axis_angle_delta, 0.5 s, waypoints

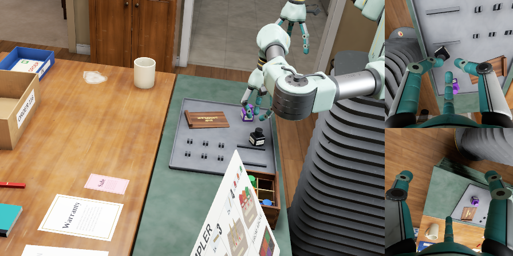R 380 -174 1021, 0 0 -100, 0 100 0, 142, tips 0 -82 147, 71 41 147, -71 41 147. L 425 186 916, 2 10 -99, 83 55 7, 26, tips 0 21 146, 19 -10 146, -18 -10 147. Base. Camera 394 1377 1635, 15 -81 -56, -96 -25 10

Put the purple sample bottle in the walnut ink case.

right position: 0.0 -0.1 0.0
left position: 3.0 -12.6 -0.7; rotation: -0.11 0.08 -0.99 40.6; gripper: 2.6; thumb: 0.0 -0.1 0.0; index: -0.1 0.0 0.0; middle: 0.0 0.0 0.0
base: 0.0 0.0 0.0
